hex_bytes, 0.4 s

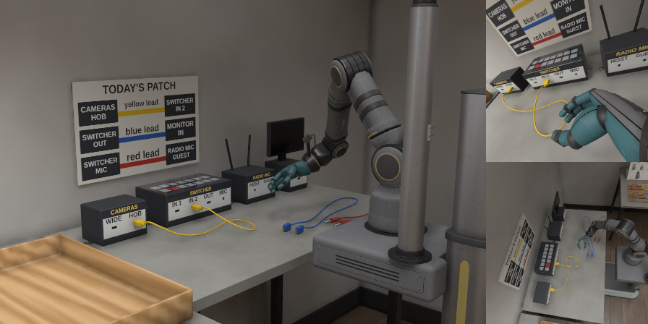R 98 407 1644, -56 48 -67, -59 35 73, 23, tips 13 22 104, 20 57 106, 6 57 105. Base. Camera 522, 0 20 98, 100 0 0

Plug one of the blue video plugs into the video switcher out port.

6526D88808524D0416B8C800800800800800800800800800800800800
